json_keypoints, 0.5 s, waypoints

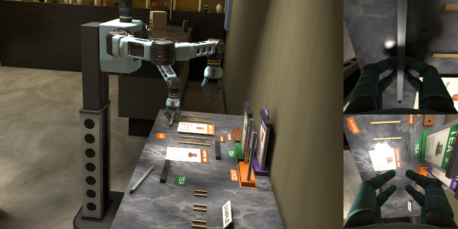R 507 -161 319, 4 0 -100, 100 -2 4, 20, tips 18 -18 131, 19 18 131, -19 18 131, -19 -18 131. L 283 269 20, 0 0 -100, 100 3 0, 6, tips 18 11 131, 19 -11 130, -19 -11 130, -19 11 130. Base. Camera 486 -1777 782, -10 94 -34, 99 12 5
{"right": {"points": [502.3, -161.6, 438.9, 486.9, -160.9, 318.3, 526.5, -161.8, 319.7], "thumb": [18.4, -18.2, 131.0], "index": [18.6, 17.7, 131.1], "middle": [-18.6, 17.7, 131.0], "ring": [-18.6, -18.3, 131.4]}, "left": {"points": [282.8, 269.4, 140.2, 295.8, 269.9, 20.1, 269.7, 269.1, 20.2], "thumb": [18.5, 11.2, 130.5], "index": [18.6, -11.0, 130.2], "middle": [-18.6, -11.5, 130.2], "ring": [-18.6, 10.5, 130.3]}, "base": [0.0, 0.0, 0.000]}

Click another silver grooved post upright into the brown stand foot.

{"right": {"points": [502.0, -161.7, 439.0, 486.7, -161.0, 318.4, 526.3, -161.8, 319.8], "thumb": [18.4, -17.3, 131.2], "index": [18.6, 17.6, 131.1], "middle": [-18.6, 18.2, 131.3], "ring": [-18.6, -18.2, 131.5]}, "left": {"points": [282.7, 269.0, 134.7, 292.9, 269.4, 14.7, 272.9, 268.8, 14.7], "thumb": [18.5, -17.3, 114.2], "index": [18.6, 34.2, 86.5], "middle": [-18.6, 34.3, 85.4], "ring": [-18.6, -34.5, 85.3]}, "base": [0.1, -0.1, 0.000]}
